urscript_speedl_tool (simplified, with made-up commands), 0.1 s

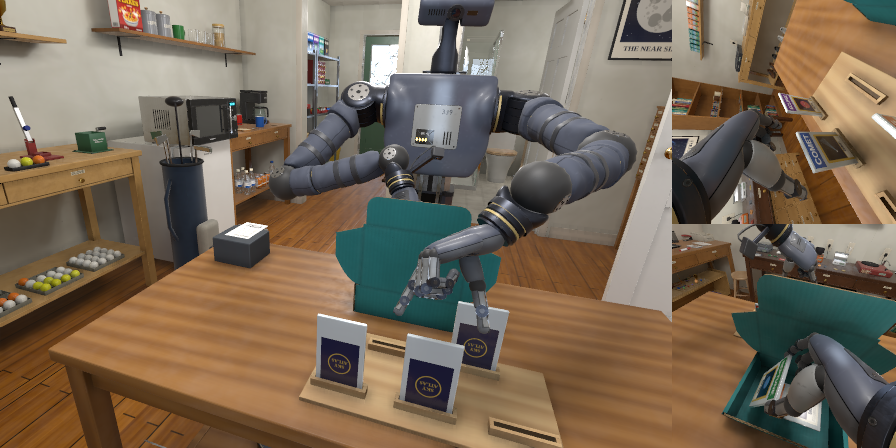R 216 321 744, 48 86 -16, -32 0 -95, 52, tips 15 1 124, 15 90 125, 6 45 63, -10 43 56, -22 42 51. L 156 295 437, -16 86 -48, 95 0 -31, 70, tips 15 11 123, 15 -104 124, 6 -44 74, -10 -40 66, -21 -39 60. Base. Camera 477, 1 35 94, 100 -3 0

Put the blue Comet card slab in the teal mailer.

right: speedl(in_tool([-0.097, 0.018, 0.118, -0.05, -0.12, 0.01]), a=5)
right: rq_move(158)
right: set_thumb([0.000, 0.000, 0.000])
right: set_index([0.000, 0.000, 0.000])
right: set_middle([0.000, 0.000, 0.000])
right: set_ring([0.000, 0.000, 0.000])
right: set_little([0.000, 0.000, 0.000])
left: speedl(in_tool([0.000, 0.000, 0.000, 0.00, 0.00, 0.00]), a=5)
left: rq_move(70)
left: set_thumb([0.000, 0.000, 0.000])
left: set_index([0.000, 0.000, 0.000])
left: set_middle([0.000, 0.000, 0.000])
left: set_ring([0.000, 0.000, 0.000])
left: set_little([0.000, 0.000, 0.000])
set_base([0.000, 0.000, 0.00])
